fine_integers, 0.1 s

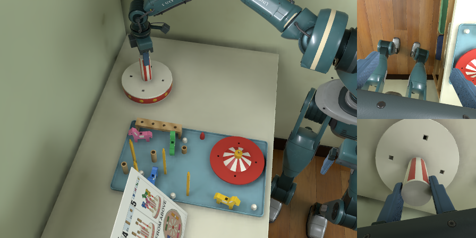R 70 -773 931, -1 0 -100, 73 68 -1, 39. L 349 -47 1060, 0 0 -100, 0 -100 0, 110. Base. Camera 877 -272 1870, -53 -24 -82, -40 91 -1
6956,-77305,93098,-12524,-28661,69,3870,34920,-4699,106041,-31411,2,-2,11000,0,0,0

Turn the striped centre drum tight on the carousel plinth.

6908,-77367,93298,-12761,-28493,322,25,34934,-4668,106046,-31415,3,-5,11000,5,-16,1
